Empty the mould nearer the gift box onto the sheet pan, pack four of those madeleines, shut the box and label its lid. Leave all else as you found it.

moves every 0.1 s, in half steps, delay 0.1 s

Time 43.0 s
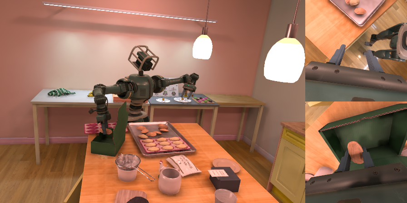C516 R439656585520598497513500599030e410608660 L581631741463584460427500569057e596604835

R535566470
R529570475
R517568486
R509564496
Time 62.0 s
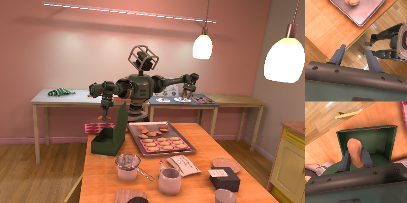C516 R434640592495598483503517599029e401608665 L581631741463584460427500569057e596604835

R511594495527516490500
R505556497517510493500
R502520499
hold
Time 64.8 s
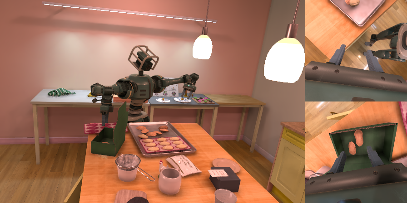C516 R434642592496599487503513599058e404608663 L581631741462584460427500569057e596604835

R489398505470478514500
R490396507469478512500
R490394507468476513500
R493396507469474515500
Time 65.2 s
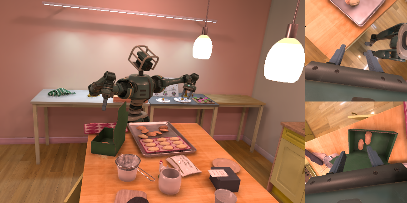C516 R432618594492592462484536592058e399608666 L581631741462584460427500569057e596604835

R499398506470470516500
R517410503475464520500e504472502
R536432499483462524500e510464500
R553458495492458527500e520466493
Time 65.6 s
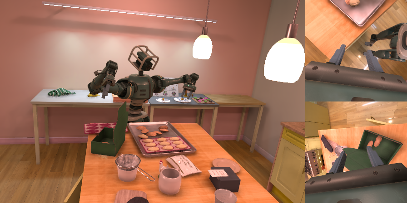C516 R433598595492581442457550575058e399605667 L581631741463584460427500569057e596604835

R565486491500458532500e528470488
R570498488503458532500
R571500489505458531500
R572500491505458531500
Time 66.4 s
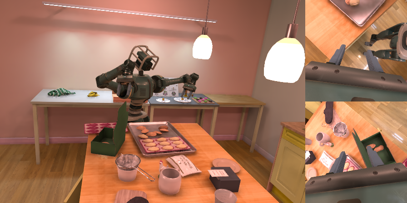C516 R463594591492579439405513530058e414591662 L581631741463584460427500569057e596604835

R571500489503458532500
R570502492505458531500
R568504496506458530500
R561514511508456529500e536484499
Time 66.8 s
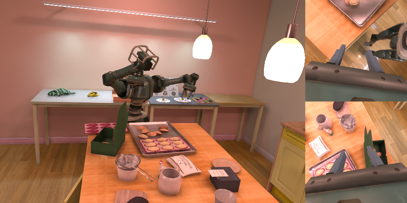C516 R479594589492579440401488499058e426586660 L581631741463584460427500569057e596604835

R554528525510456527500
R542546546515458524500
R534560562519458521500
R522568573520462518500
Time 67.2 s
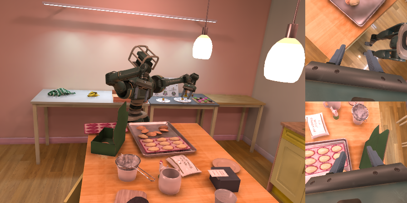C516 R490602597494583445411471465058e431584660 L581631741462584460427500569057e596604835

R512570580520468515500
R504572583522472514500
R502572582524472513500
R502572582522472511500e478518501
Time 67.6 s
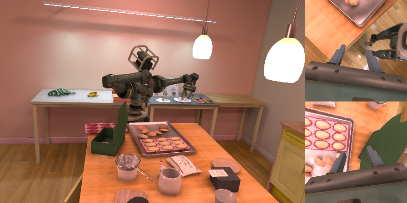C516 R492618614496590457427468440058e426590659 L581631741462584460427500569057e596604835

R503572584522472511500
R503572584524472513500
R503572581524474513500
R503572581522474511500
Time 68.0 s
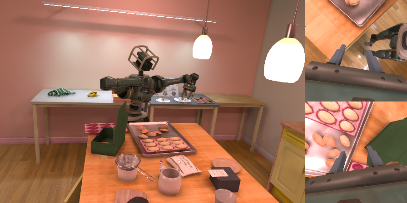C516 R493634633495596472445474421058e422594658 L581631741463584460427500569057e596604835

R502570582522472511500
R500570583521472512500
R500570580521472512500
R502570582524472513500e521506492
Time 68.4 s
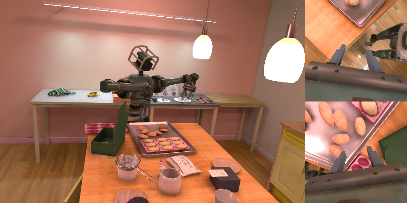C516 R493650651490598485465483408058e422598657 L581631741463584460427500569057e596604835

R500568580524472513500
R500568580521472512500
R500564576520474511500
R501538546513484505500
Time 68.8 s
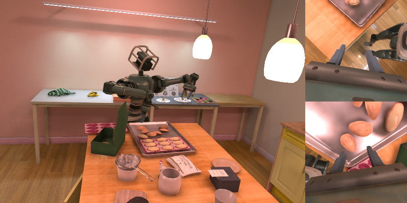C516 R493665669482598499487496401058e429600655 L581631741463584460427500569057e596604835

R500512514
hold
hold
hold
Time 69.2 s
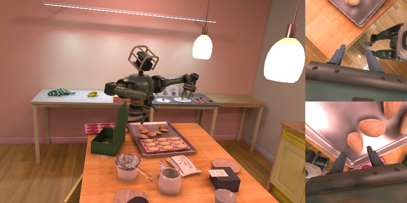C516 R493668673481598502492500400058e431602654 L581631741463584460427500569057e596604835

hold
hold
R502498499
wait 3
R494528499500490500496
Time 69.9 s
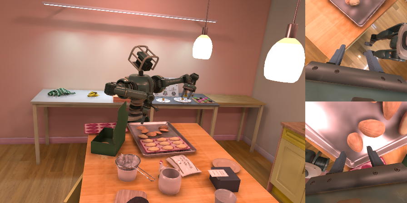C516 R493668672481598502492500400058e431602654 L581631741463584460427500569057e596604835

R492554499500482500500
R493554500500486500500
R497542500
R500536500500498500500e510506498
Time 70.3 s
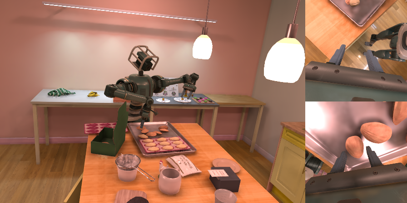C516 R492678672481598500501500400054e432605653 L581631741463584460427500569057e596604835

R500532500
R500518500
hold
R500502500
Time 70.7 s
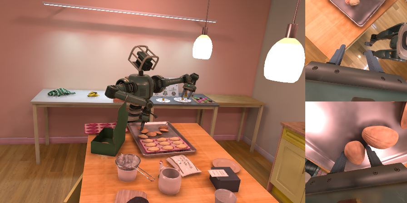C516 R492683672481598500502500400054e433607653 L581631741463584460427500569057e596604835

R500502500500500500478
hold
hold
hold
hold
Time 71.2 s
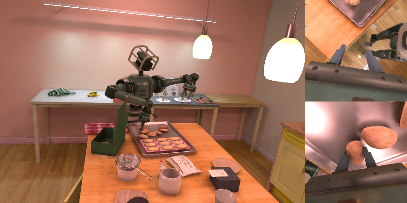C516 R492683672481598499501500400033e433607653 L581631741463584460427500569057e596604835

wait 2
R500496503
R500488503
R500468500
R500452500
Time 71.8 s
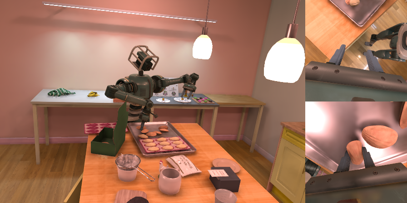C516 R492682672480598500502500400032e433606653 L581631741463584460427500569057e596604835

R500446500
R502466499
hold
hold
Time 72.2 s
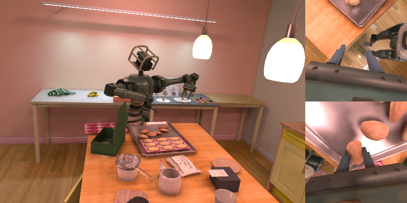C516 R492673672481598500502500400032e431603654 L581631741463584460427500569057e596604835

R500490500
R500480500
R500484500
hold
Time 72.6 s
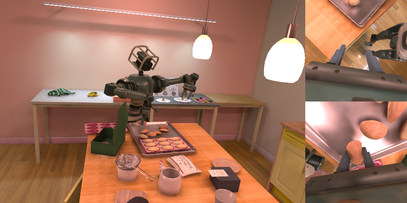C516 R492670672481598500502500400032e431603654 L581631741463584460427500569057e596604835

R500500500
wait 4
R498502501
hold
R500500500
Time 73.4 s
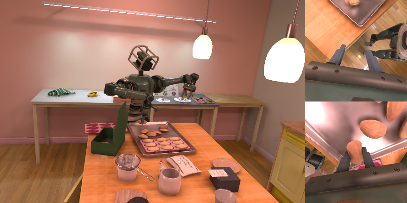C516 R492670672480598500502500400032e431603654 L581631741463584460427500569057e596604835

hold
hold
R500460486496504498500
R501422467492512496500
R502416444486520490500
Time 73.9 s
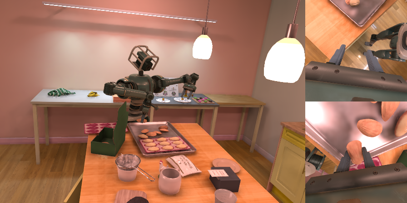C516 R492664670482598498499498400032e430602654 L581631741462584460427500569057e596604835

R501428426482526488500
R499434415479530488500
R499434412476532487500e481482511
R500432414476530487500
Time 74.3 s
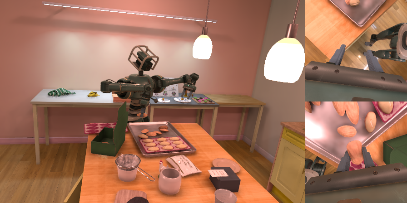C516 R492648654489599487478485404032e423599656 L581631741463584460427500569057e596604835

R502432416478530486500
R500432414478530486500
R499432412476530487500
R500432414476530487500
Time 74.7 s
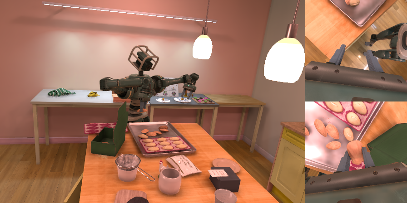C516 R492632635495596473454474415032e422595658 L581631741463584460427500569057e596604835

R500432414478530486500
R498432413478530486500
R498432413476530487500e522472504
R498430413476532487500e526468506
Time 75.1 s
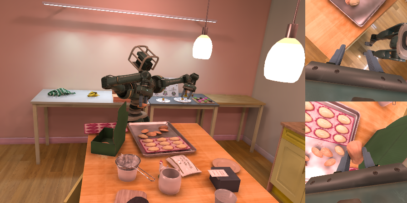C516 R492617616497591459433468433032e424591658 L581631741463584460427500569057e596604835

R496430415478532486500
R487434419478536483500
R479438425476540480500
R466448441479542478500
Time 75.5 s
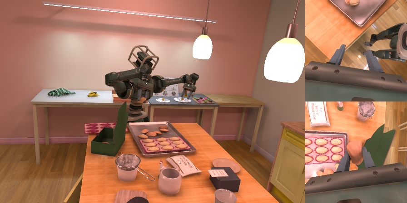C516 R490602597495584446414468459032e431585659 L581631741463584460427500569057e596604835

R456460458484542474500
R445476478488544472500
R438488495491544470500
R435496505493542469500
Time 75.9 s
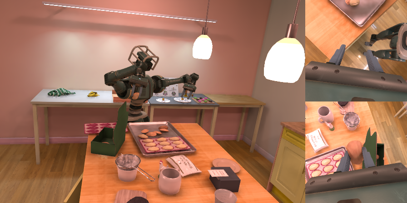C516 R480595590492579439401484493032e429585660 L581631741462584460427500569057e596604835

R433500508494542467500
R431502510497542468500
R431500510497542468500
R431500510495542469500
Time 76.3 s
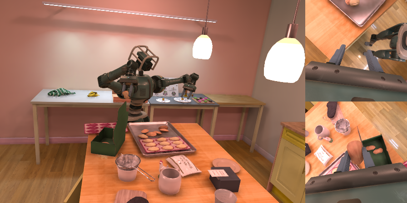C516 R464594591492579439404510525032e418590661 L581631741462584460427500569057e596604835

R431500510495542469500
R431500510495542469500
R431500510495542469500
R431502510497542468500
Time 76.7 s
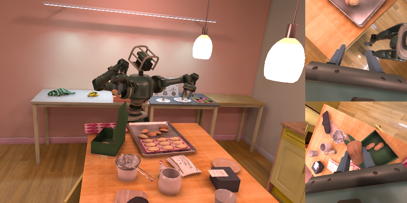C516 R449594593492579439422533553032e408597664 L581631741462584460427500569057e596604835

R434502510497542468500
R440516508501542470500
R451534507505540469500
R470564506515538470500
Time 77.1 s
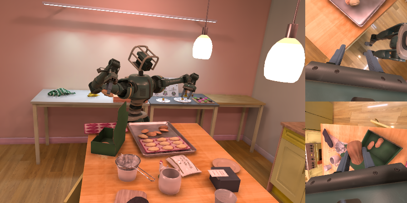C516 R435597595492580441452549573032e401603666 L581631741462584460427500569057e596604835

R489588505525532473500
R505602504532526475500
R515606504533524477500
R520606503531522478500
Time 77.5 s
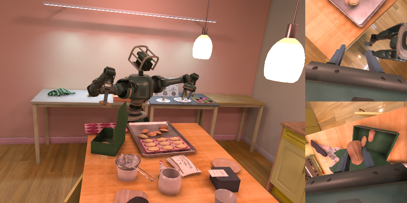C516 R433616596498591459481540590032e398610667 L581631741463584460427500569057e596604835

R520606503531520478500
R521606505531520478500
R521604505531520478500
R520602503533520477500
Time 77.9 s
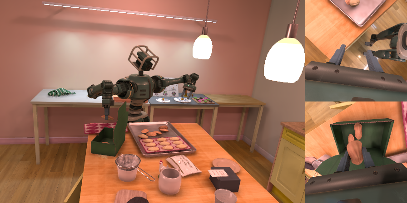C516 R438640597509598482501518598032e397613668 L581631741463584460427500569057e596604835

R518594502529518479500e511498495
R513558501518512487500e508496497
Re503498500
hold
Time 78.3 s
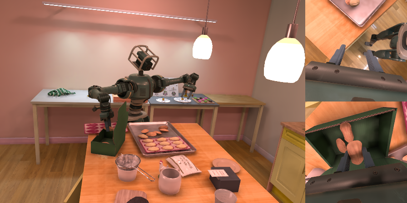C516 R441657597520598498513499599032e399613666 L581631741463584460427500569057e596604835

hold
hold
hold
R521530505
R540560508
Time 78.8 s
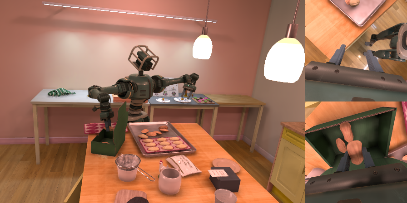C516 R441656597520598498513500599032e399613666 L581631741463584460427500569057e596604835

R539572507
R530570504
R518568502
R510562500
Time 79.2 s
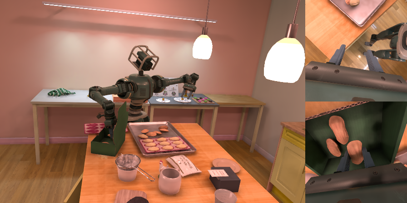C516 R449671599519598498513500599032e400614665 L581631741463584460427500569057e596604835

R503552500
R500538500499500498521
R500520500
hold
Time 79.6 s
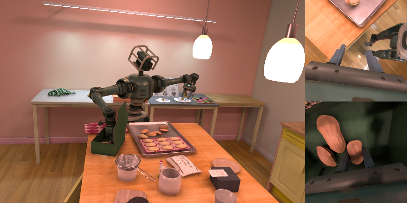C516 R451682599520598498513500599033e402615664 L581631741463584460427500569057e596604835

hold
hold
hold
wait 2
R496454501
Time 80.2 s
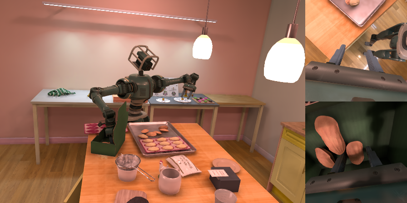C516 R451683599520598497513500599053e402616664 L581631741463584460427500569057e596604835

R488410501500500500505
R478394501
R469398497500498503500
R464402494495498503500
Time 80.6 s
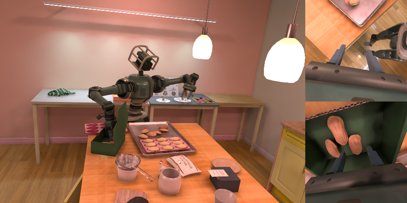C516 R448667599520598497513500599058e399615666 L581631741463584460427500569057e596604835

R464402494487498506500
R468400496479496512500
R475398496473496517500
R479398495468496517500
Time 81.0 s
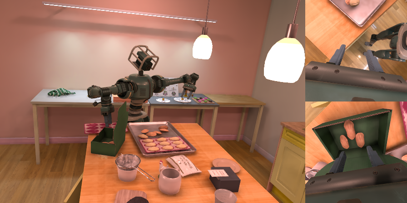C516 R440645598515598488511510599058e397614667 L581631741463584460427500569057e596604835

R481398494468494517500
R481398494468494517500
R482398495468494517500
R487398495468494517500
